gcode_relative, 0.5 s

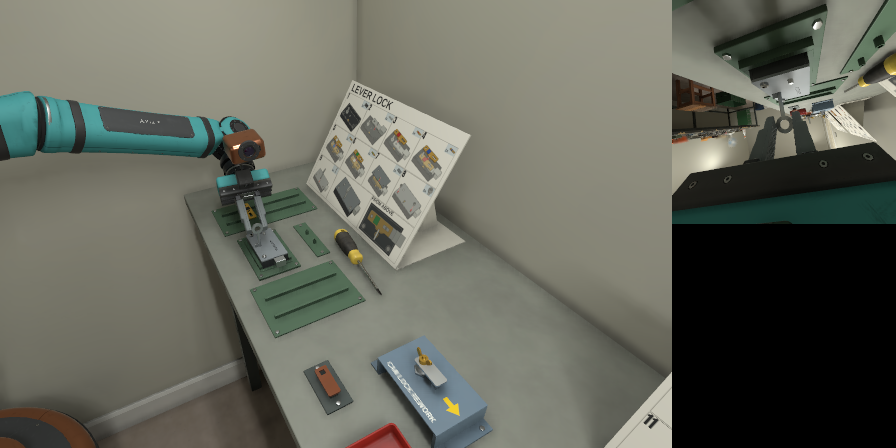R 687 -317 74, -48 -70 -52, 83 -56 -1, 23. Camera 189 -865 574, 68 47 -57, 56 -83 -2

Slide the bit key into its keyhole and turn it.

G91 G1 X-0.2 Y0.7 Z-10.8 A0.0 B0.0 C0.0 S0.0
